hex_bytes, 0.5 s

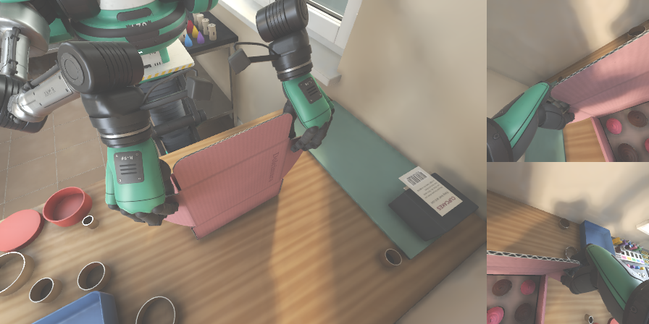R -127 343 163, 2 98 18, 8 18 -98, 0, tips 15 38 124, 21 51 125, 4 52 125, -13 50 122, -28 49 110. L 103 343 295, -6 100 3, -64 -6 77, 0, tips 15 -40 124, 19 -53 126, 4 -53 125, -13 -53 122, -28 -50 109. Base. Camera 1397, 0 81 59, 100 0 0

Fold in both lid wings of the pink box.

7D673D83B96BA69CF3FFF8008008008008008008008008008008008008008008008008EA827630A291B3FFF800800800800800800800800800800800800800800800800800800
